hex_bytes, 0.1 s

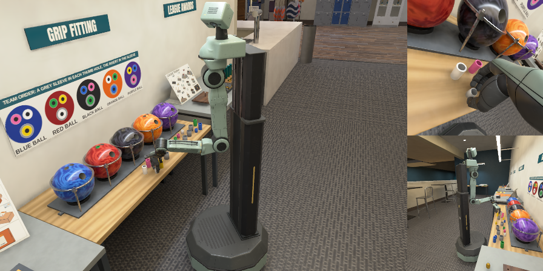R -342 1078 1570, 0 100 0, -42 0 91, 29, tips 19 32 148, 31 80 150, 8 79 150, -13 49 79. Base. Camera 1100, -2 48 88, 100 4 0

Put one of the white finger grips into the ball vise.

7FE801804800800800CEF8018168008007F38008007EE800800800800800800800
